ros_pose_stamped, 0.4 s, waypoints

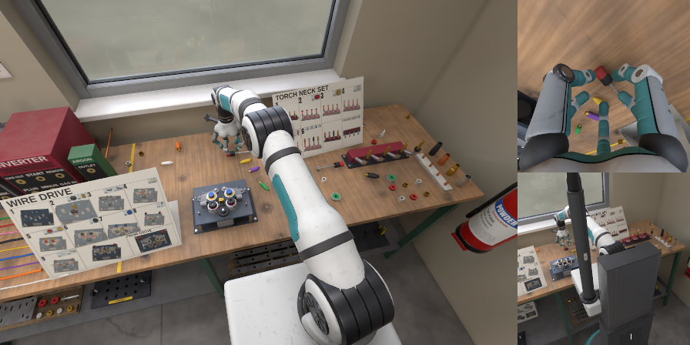R 770 122 918, 0 0 -100, -7 -100 0, 51, tips 0 -33 147, 32 -11 146, 20 27 147, -19 27 147, -32 -10 146. Base. Camera 17 171 1702, 59 -14 -80, -23 -97 0
pose: {position: {x: 0.7700, y: 0.1223, z: 0.9177}, orientation: {x: 0.999, y: -0.036, z: -0.002, w: 0.001}}
gripper: {position: 0.0505}
thumb: {thumb_x: 0.0000, thumb_y: -0.0333, thumb_z: 0.1466}
index: {index_x: 0.0321, index_y: -0.0107, index_z: 0.1464}
middle: {middle_x: 0.0198, middle_y: 0.0270, middle_z: 0.1469}
ring: {ring_x: -0.0194, ring_y: 0.0269, ring_z: 0.1465}
little: {little_x: -0.0321, little_y: -0.0103, little_z: 0.1465}
base: {forward: 0.0000, left: 0.0000, turn_left: 0.000}

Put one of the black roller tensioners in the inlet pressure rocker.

pose: {position: {x: 0.7711, y: 0.1237, z: 0.8684}, orientation: {x: 0.999, y: -0.037, z: 0.002, w: -0.001}}
gripper: {position: 0.0506}
thumb: {thumb_x: 0.0000, thumb_y: -0.0334, thumb_z: 0.1466}
index: {index_x: 0.0322, index_y: -0.0106, index_z: 0.1464}
middle: {middle_x: 0.0199, middle_y: 0.0270, middle_z: 0.1469}
ring: {ring_x: -0.0188, ring_y: 0.0261, ring_z: 0.1463}
little: {little_x: -0.0329, little_y: -0.0105, little_z: 0.1462}
base: {forward: 0.0001, left: -0.0001, turn_left: 0.000}
